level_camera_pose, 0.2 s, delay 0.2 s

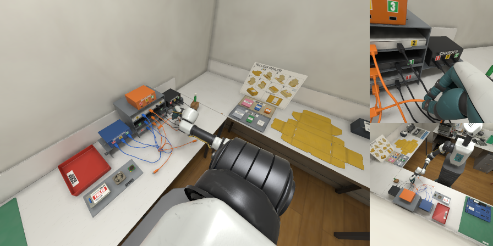R -80 602 591, -45 88 15, -8 -20 98, 0, tips 16 40 125, 17 52 126, 7 45 63, -10 43 56, -22 42 51. Base. Head -50 48. Camera 748, 0 75 67, 100 0 0
R480651398455588515492480598000t500500500i500500500m500500500r500500500l500500500 B500500500 E500500

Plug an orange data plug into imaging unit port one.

R488649395460592500484493598000t500517494i501485494l501499501 E501500
